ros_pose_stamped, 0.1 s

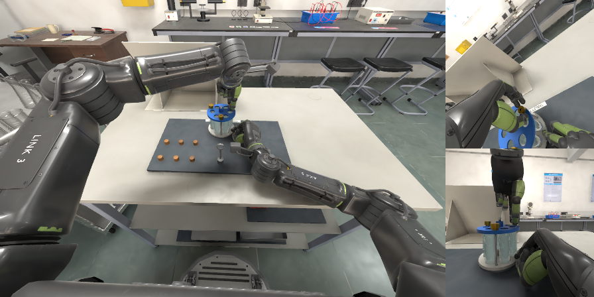R 547 -19 875, 62 54 -57, 78 -32 54, 0, tips 21 44 81, 17 51 125, 6 43 74, -10 41 66, -22 39 60. L 596 -9 964, 8 0 -100, -99 -8 -8, 20, tips 15 -29 124, 23 -65 126, 6 -64 125, -10 -40 65, -21 -39 59. Base. Head 2 48. Camera 94 5 1275, 67 3 -74, 4 -100 0
right_pose: {position: {x: 0.5475, y: -0.0190, z: 0.8755}, orientation: {x: -0.667, y: -0.583, z: -0.463, w: 0.000}}
right_gripper: {position: 0.0000}
right_thumb: {thumb_x: 0.0213, thumb_y: 0.0443, thumb_z: 0.0806}
right_index: {index_x: 0.0170, index_y: 0.0507, index_z: 0.1253}
right_middle: {middle_x: 0.0061, middle_y: 0.0433, middle_z: 0.0740}
right_ring: {ring_x: -0.0099, ring_y: 0.0406, ring_z: 0.0658}
right_little: {little_x: -0.0223, little_y: 0.0386, little_z: 0.0600}
left_pose: {position: {x: 0.5957, y: -0.0094, z: 0.9635}, orientation: {x: -0.735, y: 0.677, z: -0.030, w: 0.028}}
left_gripper: {position: 0.0201}
left_thumb: {thumb_x: 0.0155, thumb_y: -0.0293, thumb_z: 0.1242}
left_index: {index_x: 0.0234, index_y: -0.0646, index_z: 0.1256}
left_middle: {middle_x: 0.0062, middle_y: -0.0642, middle_z: 0.1249}
left_ring: {ring_x: -0.0098, ring_y: -0.0398, ring_z: 0.0654}
left_little: {little_x: -0.0214, little_y: -0.0390, little_z: 0.0593}
base: {forward: 0.0000, left: 0.0000, turn_left: 0.000}
head: {pan: 0.041, tilt: 0.838}

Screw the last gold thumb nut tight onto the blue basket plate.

right_pose: {position: {x: 0.5481, y: -0.0179, z: 0.8698}, orientation: {x: -0.669, y: -0.584, z: -0.459, w: 0.004}}
right_gripper: {position: 0.0003}
right_thumb: {thumb_x: 0.0212, thumb_y: 0.0446, thumb_z: 0.0805}
right_index: {index_x: 0.0158, index_y: 0.0515, index_z: 0.1252}
right_middle: {middle_x: 0.0061, middle_y: 0.0433, middle_z: 0.0739}
right_ring: {ring_x: -0.0100, ring_y: 0.0398, ring_z: 0.0663}
right_little: {little_x: -0.0222, little_y: 0.0387, little_z: 0.0606}
left_pose: {position: {x: 0.5985, y: -0.0105, z: 0.9626}, orientation: {x: -0.874, y: 0.485, z: -0.020, w: 0.038}}
left_gripper: {position: 0.0175}
left_thumb: {thumb_x: 0.0154, thumb_y: -0.0314, thumb_z: 0.1242}
left_index: {index_x: 0.0234, index_y: -0.0606, index_z: 0.1256}
left_middle: {middle_x: 0.0062, middle_y: -0.0623, middle_z: 0.1249}
left_ring: {ring_x: -0.0099, ring_y: -0.0398, ring_z: 0.0653}
left_little: {little_x: -0.0213, little_y: -0.0391, little_z: 0.0597}
base: {forward: 0.0001, left: 0.0000, turn_left: 0.000}
